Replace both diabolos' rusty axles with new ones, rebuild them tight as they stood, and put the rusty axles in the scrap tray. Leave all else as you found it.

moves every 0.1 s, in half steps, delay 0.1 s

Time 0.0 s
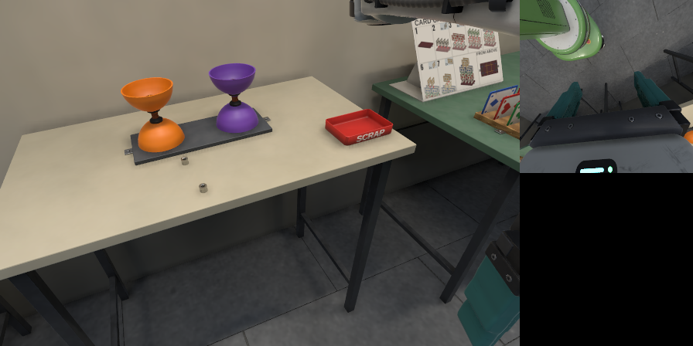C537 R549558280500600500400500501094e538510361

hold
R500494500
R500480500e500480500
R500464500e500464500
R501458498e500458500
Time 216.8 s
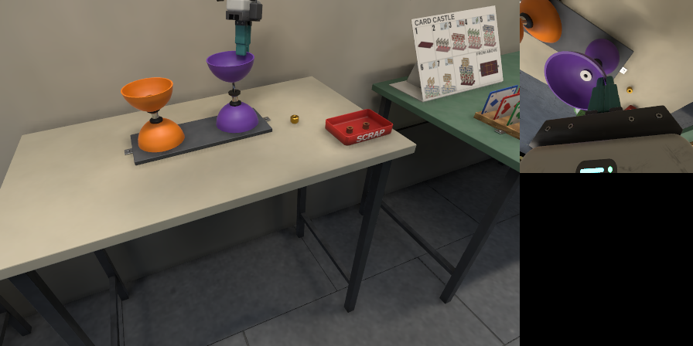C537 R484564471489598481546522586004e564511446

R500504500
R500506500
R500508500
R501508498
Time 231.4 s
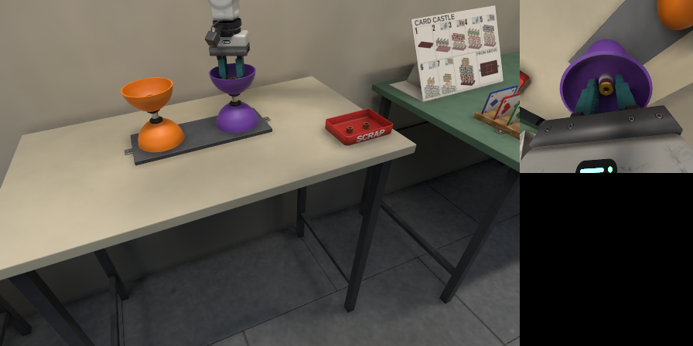C537 R477580459500600501400500504033e558508447

R500498500498390499500
R500498500498392499500
R500500500500398500500
R501500498500436500500e500500500
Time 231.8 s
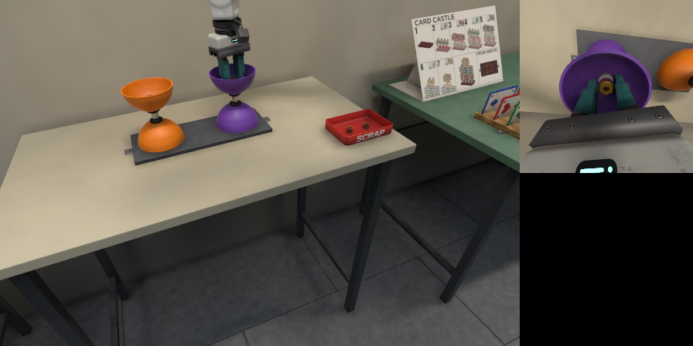C537 R477579459500600500428500431033e557504448

R501500498500476500500
hold
R500498500500500500467
hold
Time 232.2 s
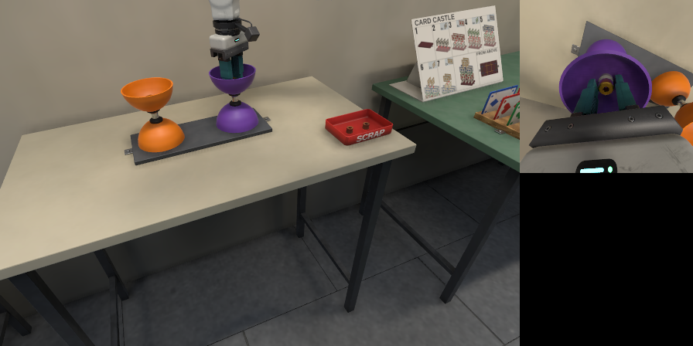C537 R477580459500600500443500418033e557504448

hold
hold
hold
hold
R498500499500508500500
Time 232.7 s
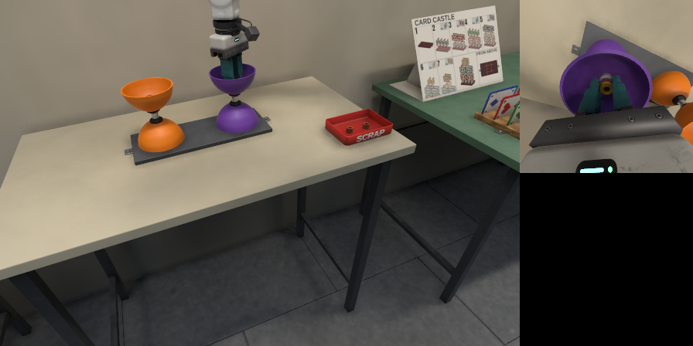C537 R477579459500600500443500418024e557504448

R498500499500546500500
R498500499500588500500
R498500499500610500500
R498500499500614500500e502518496
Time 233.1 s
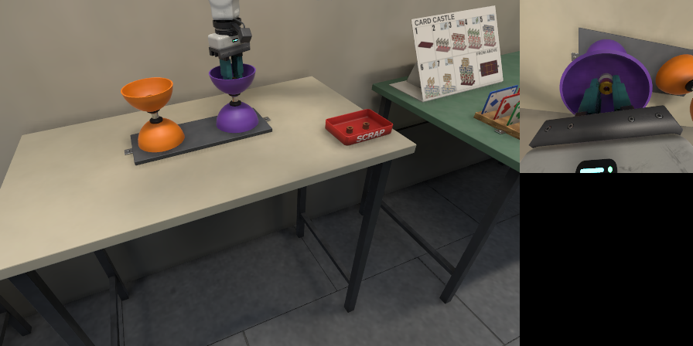C537 R477580459500600500420500441024e557505448

R498500499500614500500
R500500500500614500500
R500500500500614500500
R500500500500612500500
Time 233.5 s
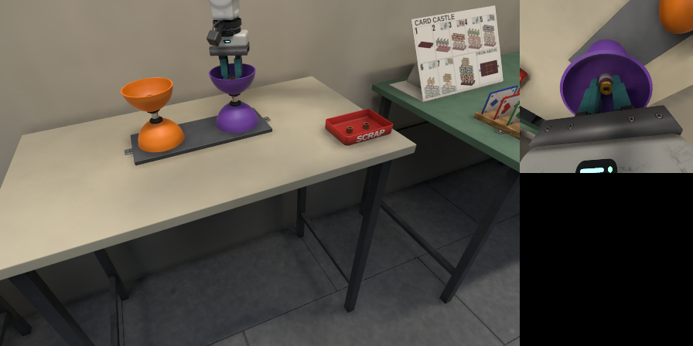C537 R477580459500600500402500520024e558508447

R500500500500612500500e502520495
R500500500500612500500
R501500498500612500500
R501500498500612500500
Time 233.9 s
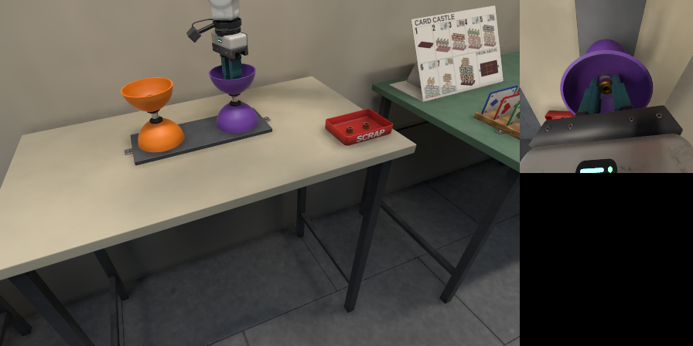C537 R477580459500600500449500586024e558511446

R499500497500612500500e501522494
R499500497498614499500
R501500498498614499500
R501500498500612500500
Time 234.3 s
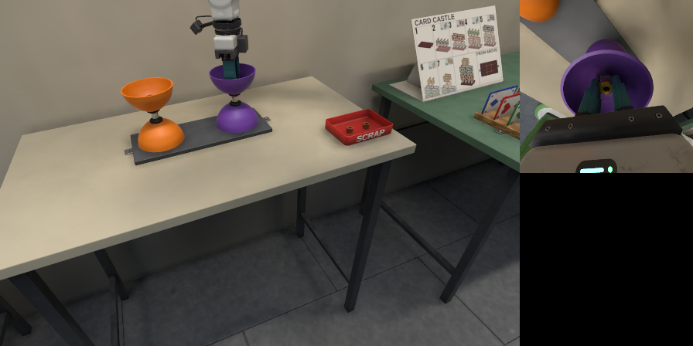C537 R477580459500600500530500595024e558515445

R501500498500612500500e500528491
R499500497498612499500
R499500497497612501500
R499500497499612502500
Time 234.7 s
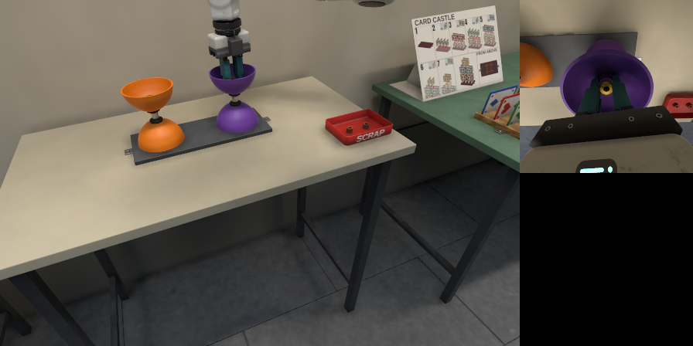C537 R477580459500600500591499542024e558520443

R499500497500612500500
R499500497498612499500e495530487
R499500497499612502500
R499500497499612502500
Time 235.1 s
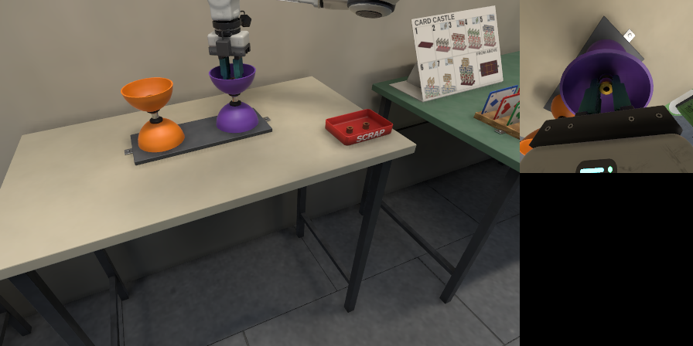C537 R477580459501600500592499461024e558526441

R499500497499612502500
R499500497500612500500
R498500499499612502500
R498500499499604502510e491534481
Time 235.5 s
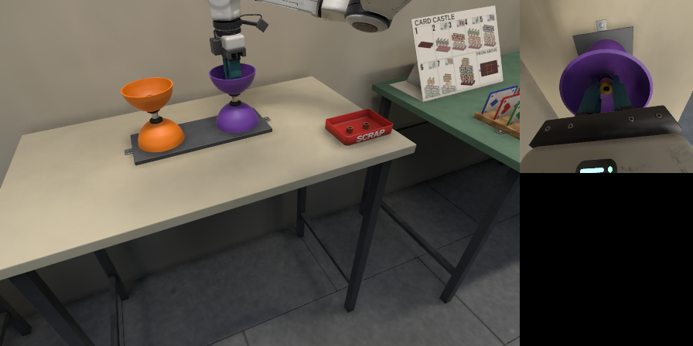C537 R477580459501600500533500406024e557532438

R498500499500566500509
R498500499500524500500
hold
R498500499
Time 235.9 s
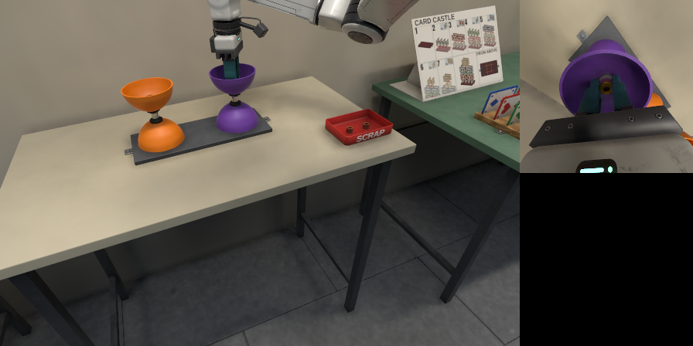C537 R477580459500600500483500401025e555536436

hold
hold
hold
R500498500500454500500
R500498500500408500500
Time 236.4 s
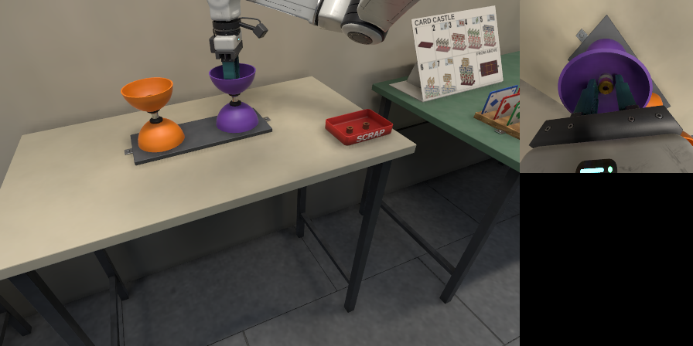C537 R477580459500600500484500401033e555536436

R501500498500390500500
R501500498500388500500
R500498500500388500500
R500498500499388502500
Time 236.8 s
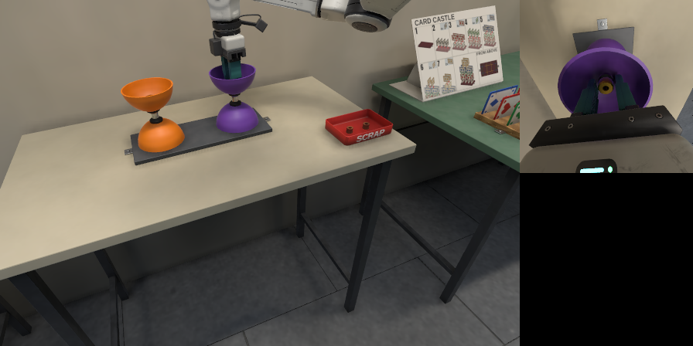C537 R477580459500600500555500417033e557530439

R500500500499388502500e507478510
R502500501500388500500
R500500500500388500500
R500498500500388500500
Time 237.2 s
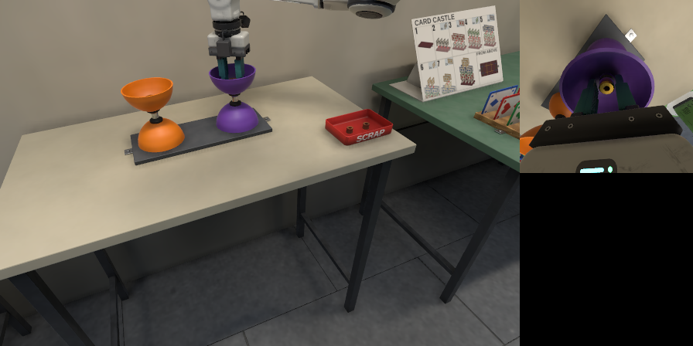C537 R477580459500600500599500485033e558524442

R501498498500388500500
R501498498500388500500e504482506
R500498500500388500500
R500500500499388502500
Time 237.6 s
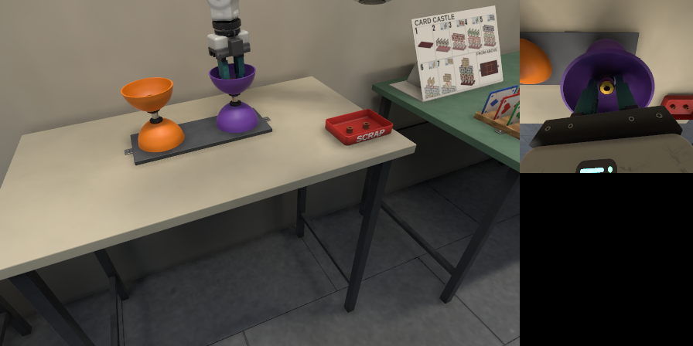C537 R477580459501600500578499563033e558519444

R500500500499388502500
R500500500500388500500
R500498500500388500500
R500498500500388500500e500486504
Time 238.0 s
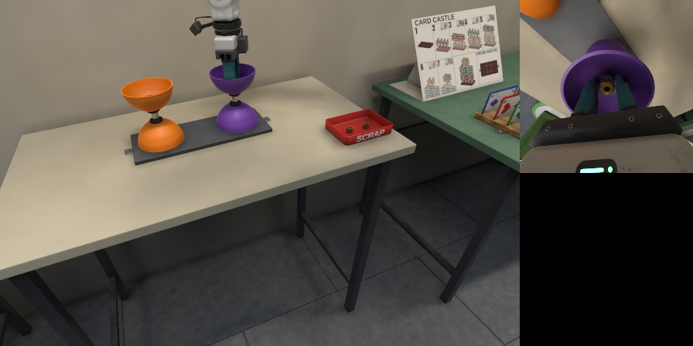C537 R477580459500600500506500600033e558514445

R502498501500388500500
R501500498500388500500
R500500500500388500500
R500500500500388500500
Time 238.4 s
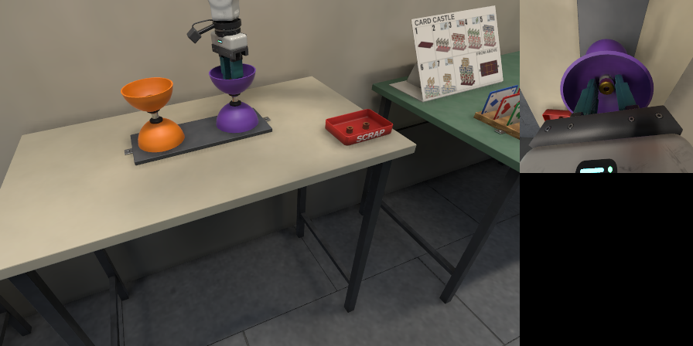C537 R477580459500600500430500571033e558510447

R500498500500388500500e499490502
R500498500500388500500
R500500500500388500500
R500500500500388500500
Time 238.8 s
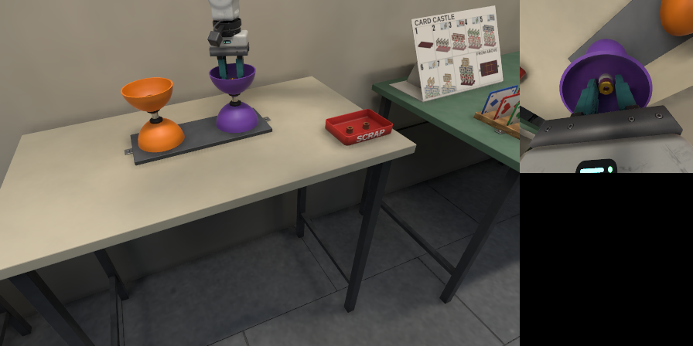C537 R477580459500600500400500496033e558507447

R501498498500388500500
R500498500500396500500
R498498499498434499500e496502500
hold
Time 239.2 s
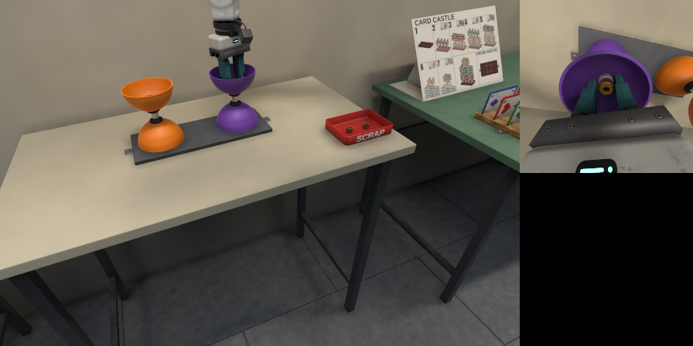C537 R477580459500600500434500425033e557504448

R501500498500496500500
R502500501502500501467
hold
hold
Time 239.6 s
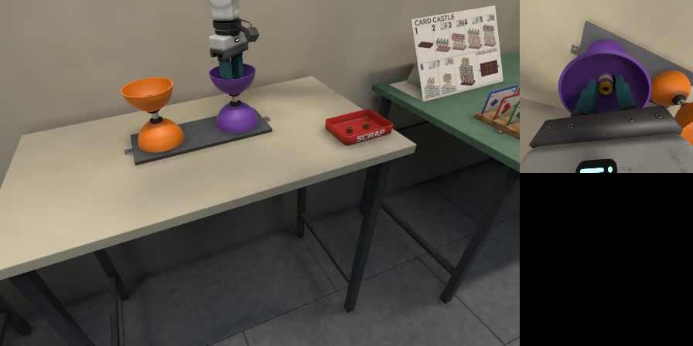C537 R477580459500600500443500418033e557505448

hold
hold
hold
R499498497500508500500
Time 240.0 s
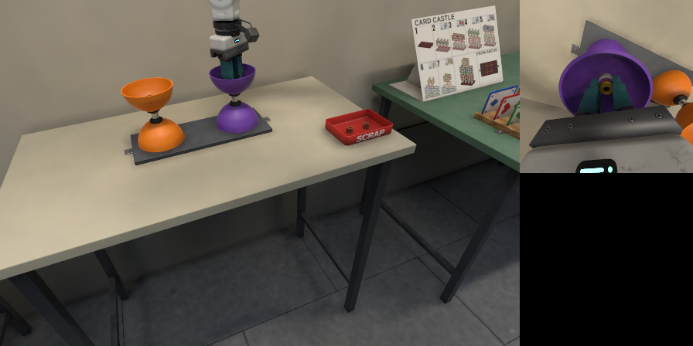C537 R477580459500600500442500418025e558505448

R499498497500546500500
R499498497498588499500
R501498498498608499500
R499498497500612500500
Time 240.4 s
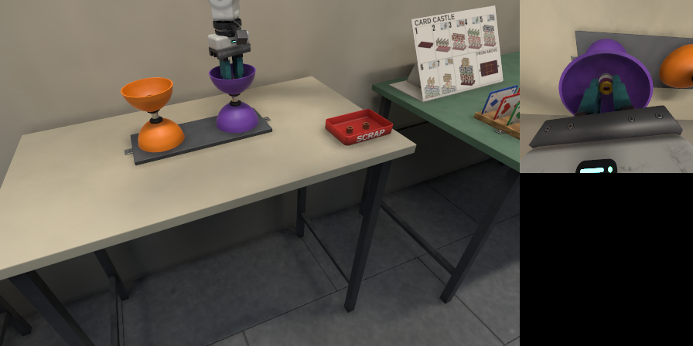C537 R477580459500600500413500450025e558505448

R499498497500614500500
R499498497499614502500e504520495
R499498497500612500500
R499498497500612500500
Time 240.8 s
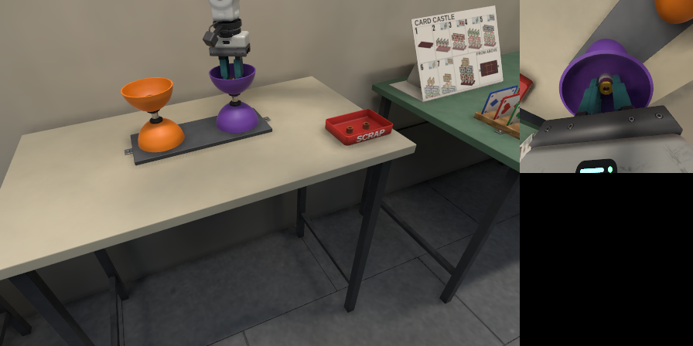C537 R477580459500600500405500531025e558508447

R499498497499614502500
R499498497499614502500
R499498497500612500500e501522494
R499498497500612500500
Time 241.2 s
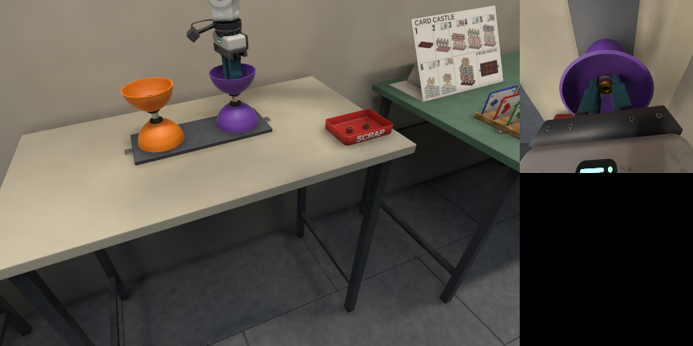C537 R477580459500600501458500591025e558511446

R499498497499614502500
R498498499499614502500
R498498499500614500500
R498498499500614500500e501526492
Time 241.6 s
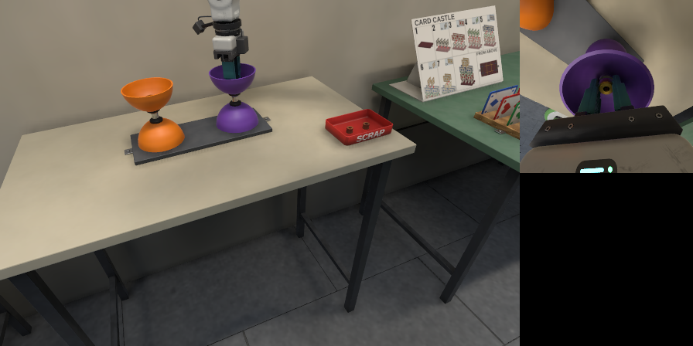C537 R477580459501600500540500592025e558515445

R498498499499612502500
R498498499500612500500
R498498499500614500500
R498498499500614500500
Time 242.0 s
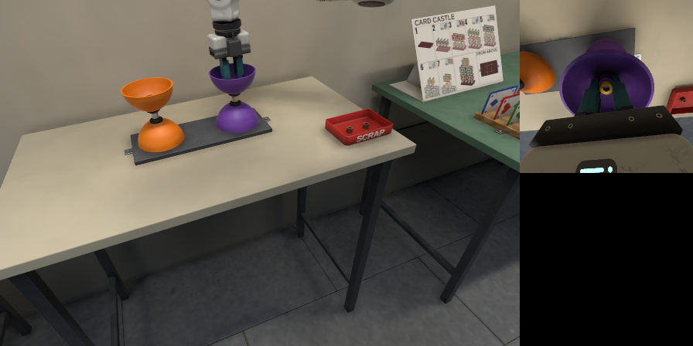C537 R477580459501600500595499533025e558520443

R498498499500612500500e499528488
R498498499500612500500
R498498499500614500500
R498498499500614500500
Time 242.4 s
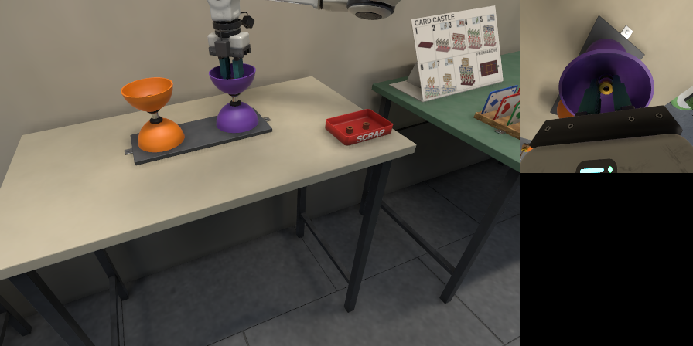C537 R477580459500600500588499452025e558525441

R498498499500614500500e494534484
R499498497500612500500
R499498497500612500500
R498498499499606502510
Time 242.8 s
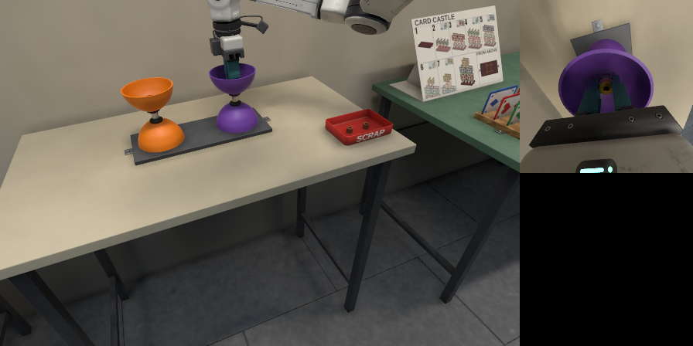C537 R477580459500600500523500403025e557532438

R498498499499568502508
hold
hold
R499498497500500500500
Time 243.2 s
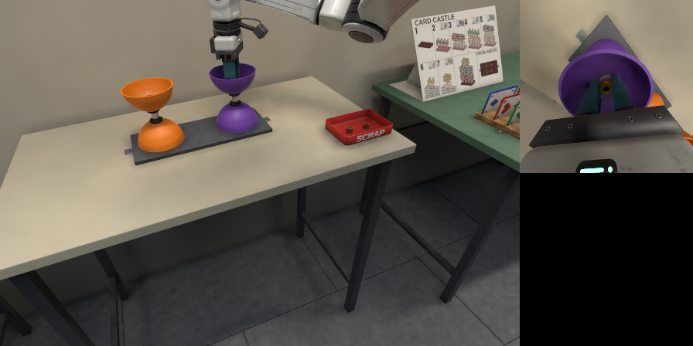C537 R477580459500600500483500401029e556536436

R501500498
hold
hold
R500500500500454500500
R500500500500406500500
